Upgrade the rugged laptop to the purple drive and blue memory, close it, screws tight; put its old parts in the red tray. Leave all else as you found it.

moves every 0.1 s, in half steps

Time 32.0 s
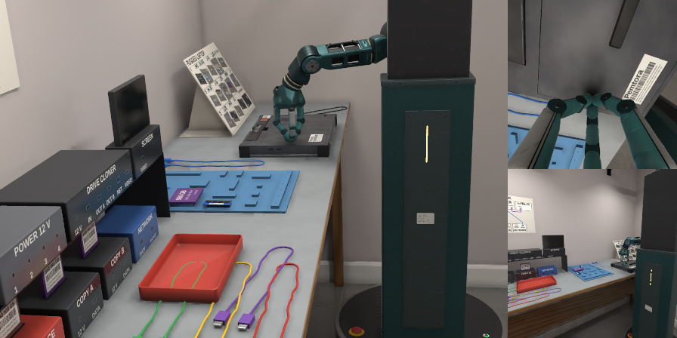C519 R512643729501600500594500467001t500491653i507504652m492505653e592573729

R500512502498432500500
R500512502500466502500
hold
Rt500502499
hold
R500510500
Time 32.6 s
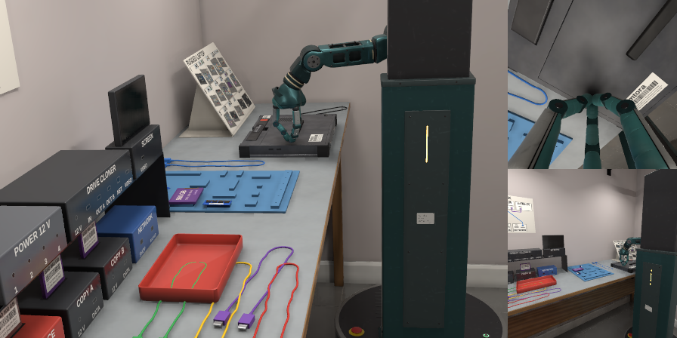C519 R512643729500600500599500489001t500492653i507504652m492505653e594574730

R500500500i502501502
R500496500498516498500
R500496500500548498500t500501499i501501500
R500498500500576500500t500500499i499500498
R500498500500592500500
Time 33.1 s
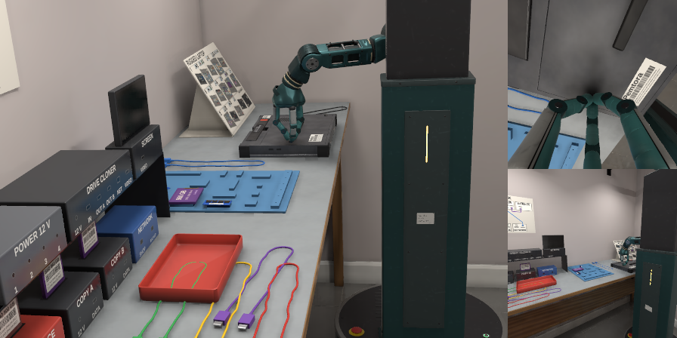C519 R513643729501600499591499458002t500492653i508505653m492505653e593573729

R498498500502602500500
R496500499502606500500
R496500499500606500500
R498500498500606500500
R500500498500606498500
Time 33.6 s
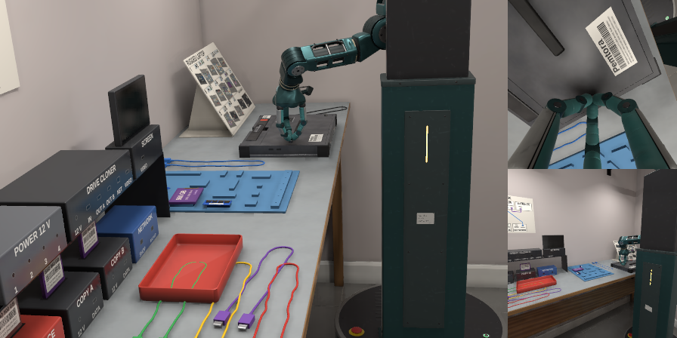C519 R512643730499600500515500401002t500491652i508505652m492505653e578569725

R500498500500606498500
R500498500500606498500
R500500500498606498500
R498500500498606498500
R498500500498606500500
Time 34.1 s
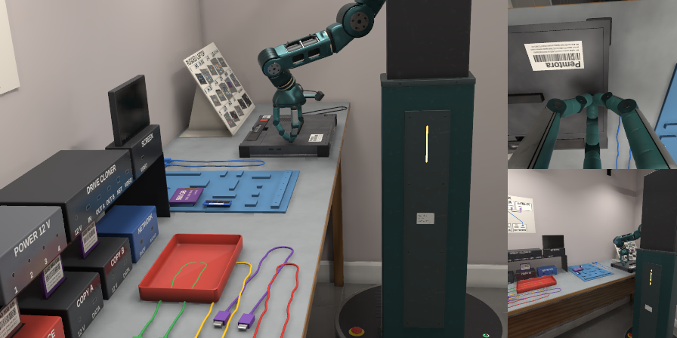C519 R512643729500600500424500435002t500491652i508505652m492505653e559559725

R500498500500606500500
R502498502500606498500
R500498502498606500500
R500500500498606500500
R502500502500604500500
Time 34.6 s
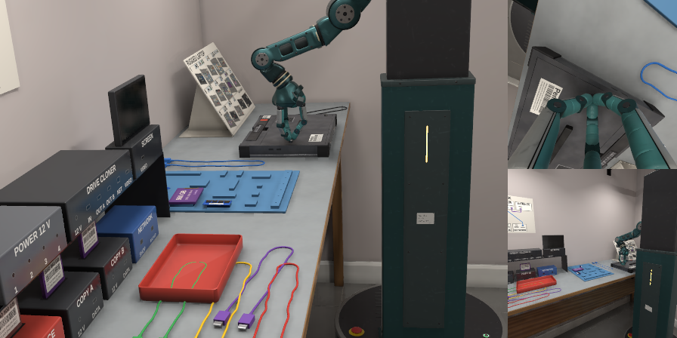C519 R512642729500600500405500530002t500491652i508505652m492505653e554555733

R502502502500604500500
R500502500500606502500
R500500500500606502500
R502500500498606500500
R502500500500606500500
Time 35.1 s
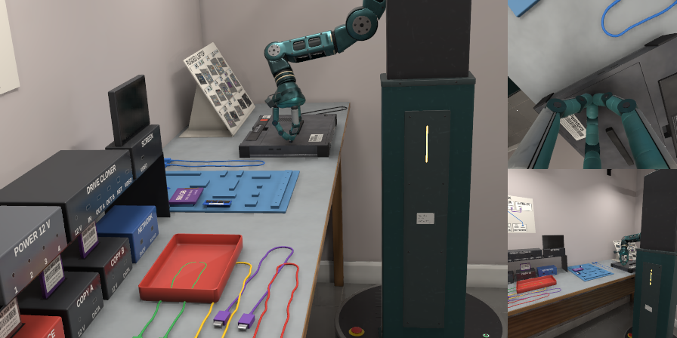C519 R512642729501600500474500597002t500491652i508505652m492505653e569565737

R502500500500604502500
R502502500500604502500
R502502500500606500500
R500500500502606500500
R500500500502604500500
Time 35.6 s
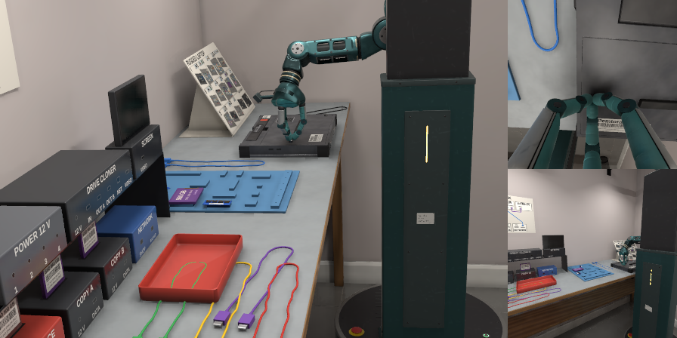C519 R512642730501600499560500580002t500491652i508505652m492505653e588572734

R500500500502598502500
R502502500502590502500
R500500500502568500500
R498500498502534500500
hold
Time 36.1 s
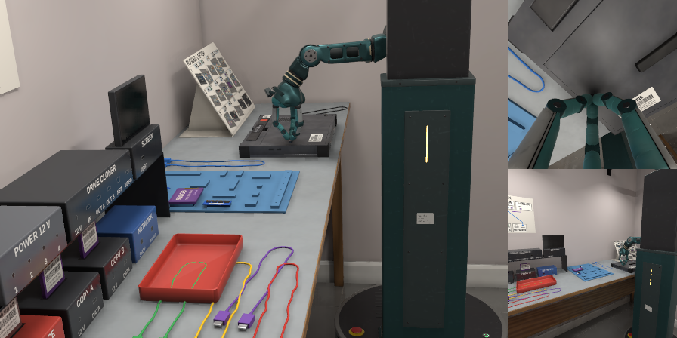C519 R512642729500600500599500514002t500491652i508505652m492505653e594574731

hold
hold
R502506500
R502514500500494500500
R502512500500464500500
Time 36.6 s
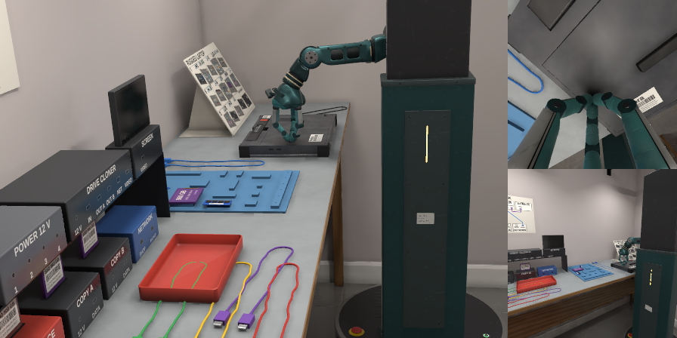C519 R512643729500600500599500514002t500491652i508505652m492505653e594574731

R502508500500432500500
R500508502500412498500
R500508502498400498500i499499501
R500506500498394500500
R500506500498394500500t500501501
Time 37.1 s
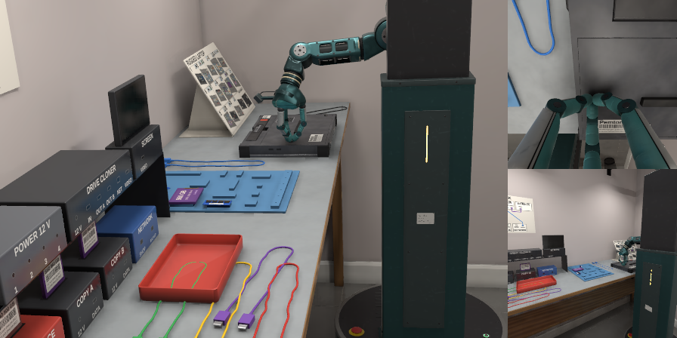C519 R512643730500600501557499582001t500491652i508504653m492505653e586572734

R500508500498392498500i499499500
R500508500498392498500m502499499
R500508500498392498500
R500508500498392498500t500501499
R500508500500392498500
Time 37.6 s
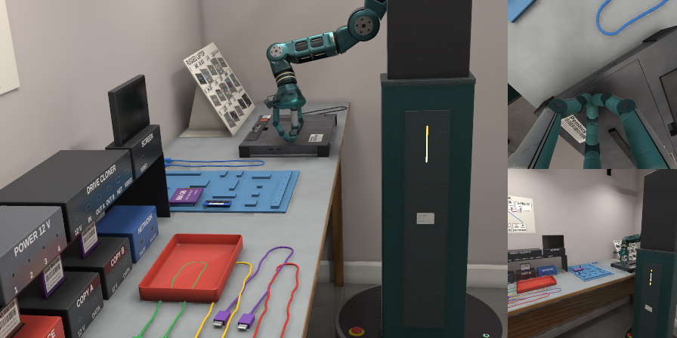C519 R512643730500600500461500592001t500492653i507504653m492505653e567564737

R500508500500394498500
R500508500500394498500
R502508500500392498500m503498499
R502506500500392498500
R502506500500392498500
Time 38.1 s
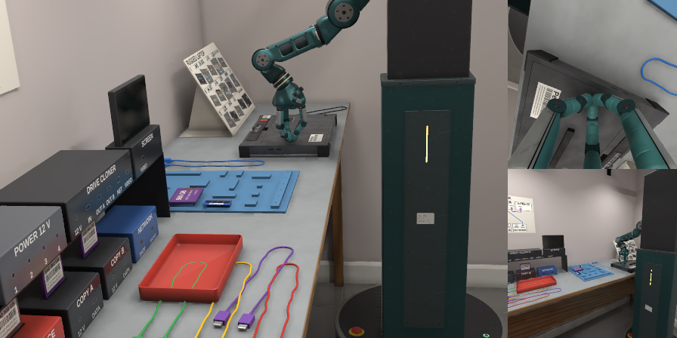C519 R512643729499600500401499517001t500491653i507504652m492505653e552554732

R502508500500392498500
R502508500500392500500t500502499
R502508500500394500500
R502508500502394500500
R502508500502392500500
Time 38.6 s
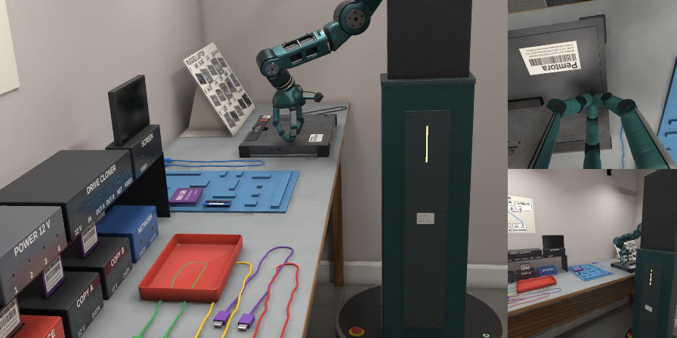C519 R512643729500600499433499426001t500491653i507504653m492504653e560560725

R502508500502392500500
R502508500502392500500
R502508500500392500500t500503499
R502508500500392500500i498499500
R502508500500394500500
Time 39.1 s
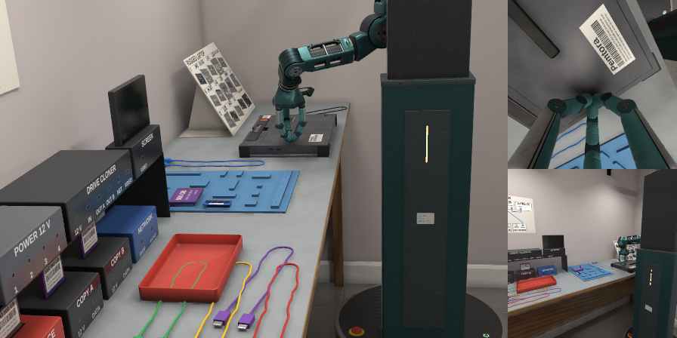C519 R512643729501600499527499404001t500491653i508504653m493504653e579569725

R502508500500392500500
R502508500500392502500
R502508500500398502500
R502508500500406502500
R502508500500418502500
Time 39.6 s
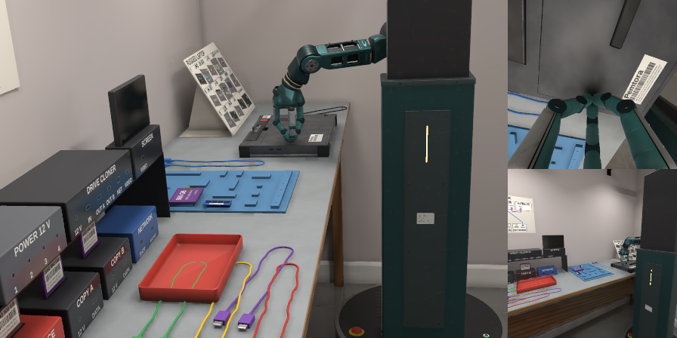C519 R512643729501600500595499468001t500492653i508504653m493504653e593573729

R500508502500450502500m503498498
Ri498499499
hold
hold
R500502500
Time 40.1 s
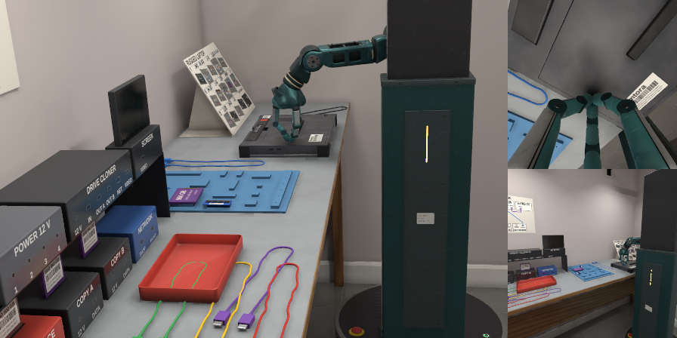C519 R512643729500600500599500489001t500492653i508504653m493504652e594574730

R500496500498506498500
R500496500498534498500t500502499m502499499
R500496500500566500500t500501500i499499499m501500500
R500498500502588500500t500500499
R498498500502598500500t500500499
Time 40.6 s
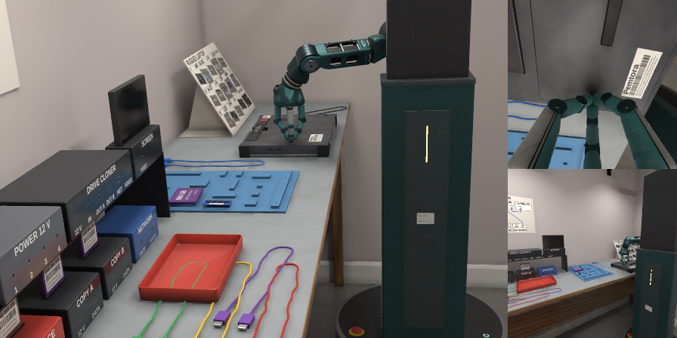C519 R513642730501600499585499448001t500491653i508504653m492504653e592573729

R498500498500604500500t500500499m501500500
R498500498500606500500t500501500i499500500
R498500500502606498500
R498500500500606498500t500501500
R500500500500606498500
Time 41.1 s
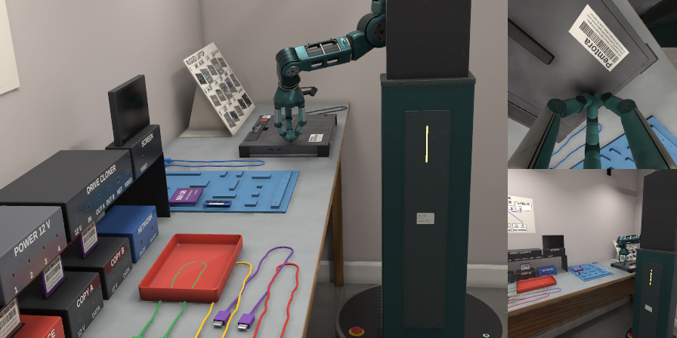C519 R512643729500600500493499400002t500491653i508505653m492505653e576568724

R500500500500606498500
R500498500500606498500
R500498500498606498500
R500500500498608500500
R500500500500606500500
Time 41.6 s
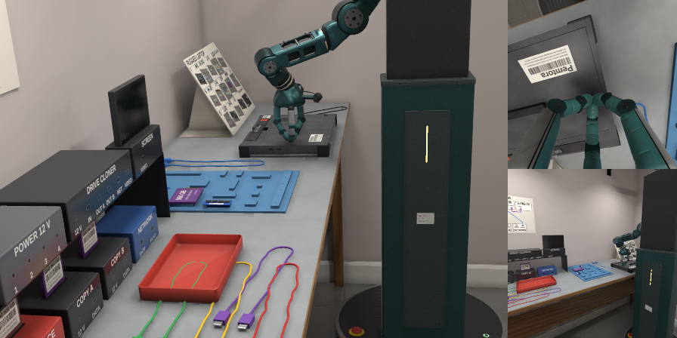C519 R512643729500600500412500453002t500491653i508505653m492505653e558558726

R500498500500606498500
R500498502498606500500
R500500502498606500500
R500500500498604500500
R500500500500604500500
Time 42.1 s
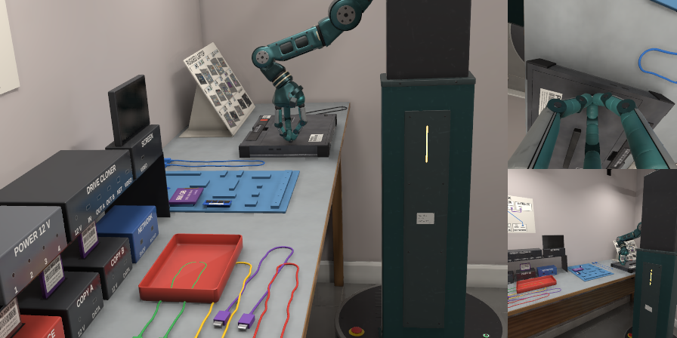C519 R512642729500600500413500549002t500491653i508505653m492505653e555556733

R502500502500606500500
R502500502500606502500
R502500500500606502500
R502502500500606500500
R500502500500606500500
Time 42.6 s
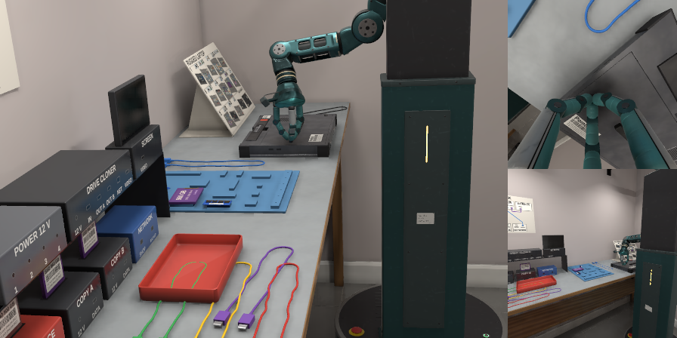C519 R512642730501600500496500600002t500491653i508505653m492505653e572566737

R500500500500604502500
R502500500500604502500
R502502500502606500500
R502502500502606500500
R500500500502600502500
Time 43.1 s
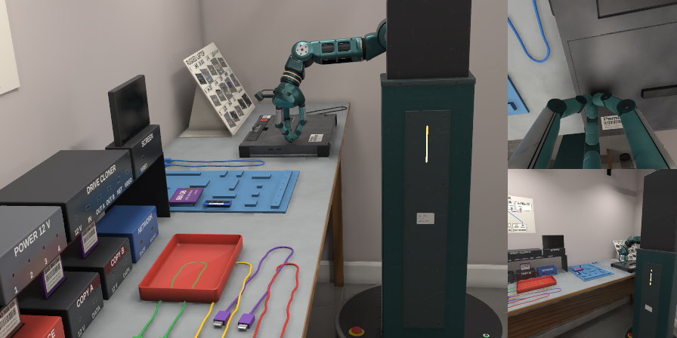C519 R512642730501600499582499558002t500491653i508505653m492505653e589573733

R500500500502592502500
R500500500502580500500
R500500498502548500500
hold
R500500500500502500500
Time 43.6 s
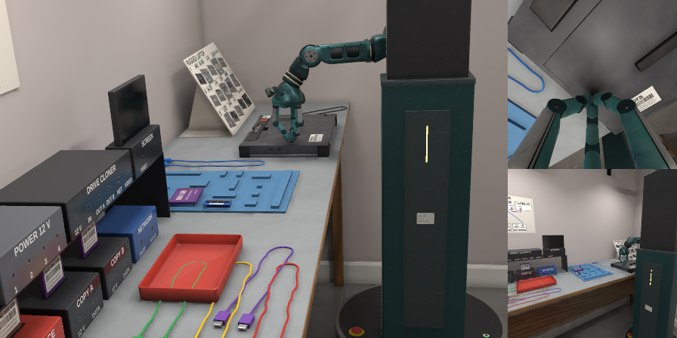C519 R512642729500600500599500514002t500491653i508505653m492505653e595574731

hold
R500502500
R500508500
R500514500500494500500
R502510500500464500500
R502510500500434500500
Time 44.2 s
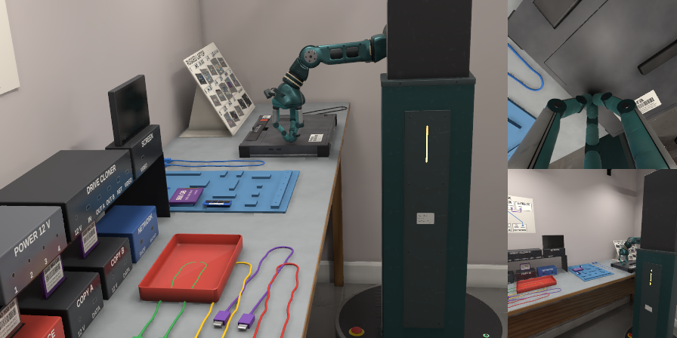C519 R512643729500600500597500525001t500491653i508504653m492504653e594574731

R502510500500414500500
R502510500500400498500
R500510500498394498500m501499499
R500508502498392500500t500501500
R500508502498392500500
